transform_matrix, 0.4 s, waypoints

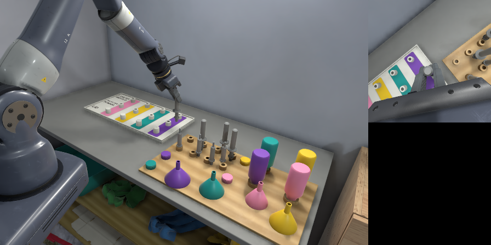R 599 -251 927, 35 -36 -86, -72 -69 0, 17. Base. Camera -334 -433 1326, 87 14 -47, 18 -98 4
matrix: 0.594 -0.724 0.350 0.599 -0.626 -0.690 -0.364 -0.251 0.505 -0.003 -0.863 0.927; gripper: 0.017
base: 0.000 0.000 0.000

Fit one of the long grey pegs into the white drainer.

matrix: 0.716 -0.560 0.416 0.700 -0.488 -0.829 -0.275 -0.128 0.499 -0.006 -0.867 0.934; gripper: 0.000
